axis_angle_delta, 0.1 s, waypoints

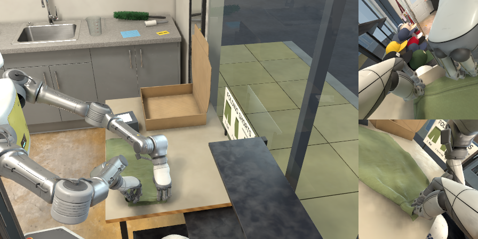R 522 -204 31, 1 0 -100, 94 34 1, 0, tips 17 44 134, 25 53 135, 9 57 135, -11 52 131. L 645 -229 27, 0 -1 -100, -3 100 -1, 0, tips 17 -42 135, 26 -54 136, 5 -51 135, -11 -51 131. Base. Camera 474 -1244 1139, 20 80 -57, 97 -24 0

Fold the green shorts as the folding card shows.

right position: -0.1 0.0 -0.2; thumb: 0.7 4.4 -2.6; index: -0.8 -2.6 -1.5; middle: -0.4 -1.4 -0.8; ring: 0.0 0.1 0.0
left position: 0.0 -0.1 -0.2; rotation: -0.56 -0.80 0.21 0.2; thumb: 0.7 -4.6 -2.6; index: -0.8 2.6 -1.4; middle: 0.1 1.3 -0.8
base: 0.0 0.0 0.0
